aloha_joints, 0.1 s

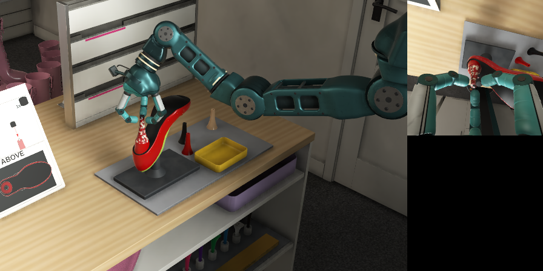R joints 1 65 57 32 -96 136, 685 51 1108, 0 0 -100, -58 -82 0, 25, tips 0 -21 137, 18 11 136, -18 10 136. Torso joints 702. Base. Camera -67 1321 1955, 35 -78 -52, -90 -44 5
[0.010, 1.143, 0.997, 0.558, -1.677, 2.367, 0.17, 0.000, -0.021, 0.137, 0.018, 0.011, 0.136, -0.018, 0.010, 0.136, 0.702, 0.000, 0.000, 0.000]

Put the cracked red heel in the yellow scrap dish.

[0.009, 1.120, 0.997, 0.557, -1.657, 2.355, 0.17, 0.000, -0.021, 0.137, 0.018, 0.010, 0.136, -0.018, 0.010, 0.137, 0.702, 0.000, 0.000, 0.000]
